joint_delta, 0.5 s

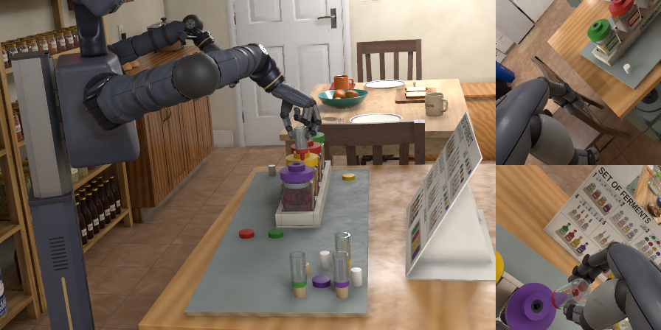R joints 118 59 -110 120 68 -80 82, 521 -264 250, 0 0 -100, 95 -32 0, 23, tips 14 25 124, 24 64 126, 5 62 125, -10 43 56, -22 41 51. L joints 141 87 -124 104 111 -72 -24, 462 411 285, 1 0 -100, -76 64 -1, 56, tips 16 -11 124, 23 -82 126, 6 -82 125, -10 -40 66, -21 -39 59. Torso joints 675. Base. Camera 29 -1897 669, 20 94 -28, 97 -23 -8

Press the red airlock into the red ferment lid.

R470242542351545480593485t504529490i498483493m501489495r500499500l500501500 L500500500499501500500499t501500500i500500500m500500500r500500500l500500500 B500500500
